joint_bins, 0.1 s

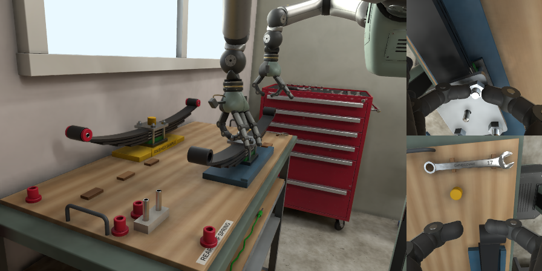R joints 117 54 -126 119 -71 7 -29, 456 -300 188, 0 -1 -100, -100 0 0, 23, tips 0 -21 128, 23 98 133, 0 20 131, -23 102 129. L joints 102 22 -124 106 -63 8 -36, 455 128 100, -10 7 -99, 88 -46 -12, 11, tips 0 17 129, 23 -80 145, 0 -11 130, -23 -83 143. Torso joints 806. Base. Camera 183 967 343, 39 -88 -26, -91 -42 5

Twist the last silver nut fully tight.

128 128 128 128 128 128 128 47 128 128 128 128 128 128 128 128 128 128 128 128 128 128 128 128 128 128 127 0 128 128 128 128 128 128 128 128 128 128 129 128 128 128 128 128
